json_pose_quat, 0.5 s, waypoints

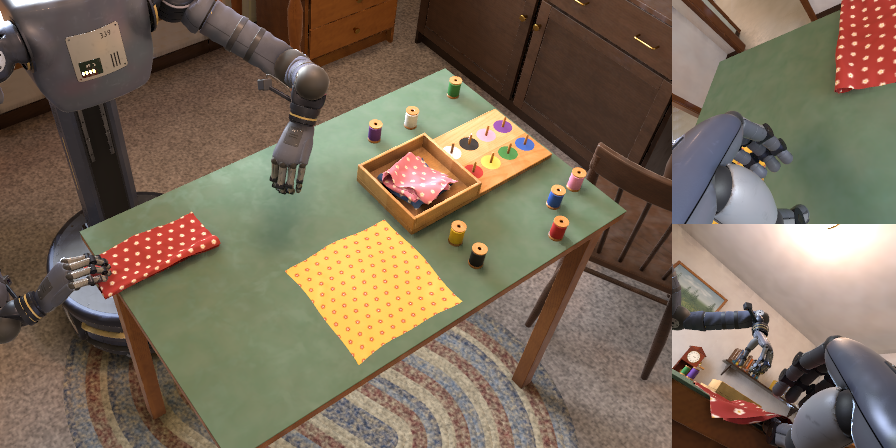R 507 -218 24, 10 94 -34, 3 34 94, 22, tips 16 29 124, 21 65 125, 4 67 125, -12 64 122, -28 66 109. L 577 205 125, -3 3 -100, -53 85 4, 41, tips 15 -19 124, 21 -75 126, 4 -75 125, -13 -75 122, -28 -77 109. Base. Camera 1554 -437 1310, -51 42 -75, 59 81 4
{"right": {"position": [0.507, -0.218, 0.024], "rotation": [0.033, 0.040, 0.817, 0.575], "gripper": 0.022, "thumb": [0.016, 0.029, 0.124], "index": [0.021, 0.065, 0.125], "middle": [0.004, 0.067, 0.125], "ring": [-0.012, 0.064, 0.122], "little": [-0.028, 0.066, 0.109]}, "left": {"position": [0.577, 0.205, 0.125], "rotation": [0.008, 0.274, -0.961, -0.018], "gripper": 0.041, "thumb": [0.015, -0.019, 0.124], "index": [0.021, -0.075, 0.126], "middle": [0.004, -0.075, 0.125], "ring": [-0.013, -0.075, 0.122], "little": [-0.028, -0.077, 0.109]}, "base": [0.000, 0.000, 0.000]}

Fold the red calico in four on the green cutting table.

{"right": {"position": [0.506, -0.214, 0.025], "gripper": 0.009, "thumb": [0.015, 0.035, 0.124], "index": [0.021, 0.057, 0.125], "middle": [0.004, 0.058, 0.125], "ring": [-0.012, 0.057, 0.122], "little": [-0.027, 0.059, 0.109]}, "left": {"thumb": [0.015, -0.018, 0.124], "little": [-0.028, -0.076, 0.109]}}
